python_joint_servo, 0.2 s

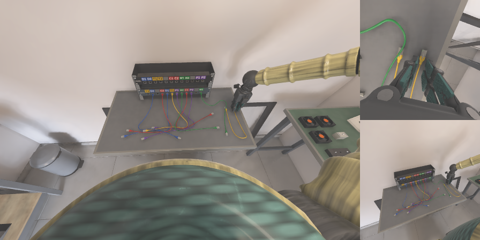R joints 127 53 25 110 -80 -50 42, 675 -404 34, 4 0 -100, 0 -100 0, 20. Torso joints 734. Base. Head -3 54. Camera 123 -5 673, 59 -3 -81, -5 -100 0
arm.servo_j([2.223, 0.917, 0.433, 1.924, -1.396, -0.880, 0.738])
arm.gripper.move(0.020)
torso.move(0.734)
base.move(0.000, 0.000, 0.000)
head.move(-0.049, 0.940)

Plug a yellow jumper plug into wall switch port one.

arm.servo_j([2.198, 0.906, 0.426, 1.920, -1.412, -0.849, 0.752])
